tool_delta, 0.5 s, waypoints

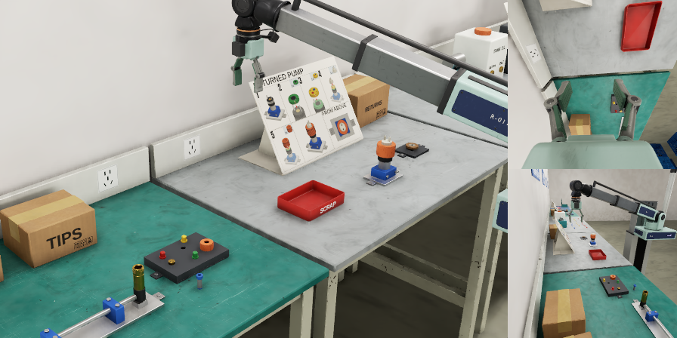R -6 624 1894, 0 100 0, 70 0 -71, 70. Base. Camera 949, 1 42 91, 100 -2 0

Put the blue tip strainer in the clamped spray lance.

R388576534500500500487 B500500500
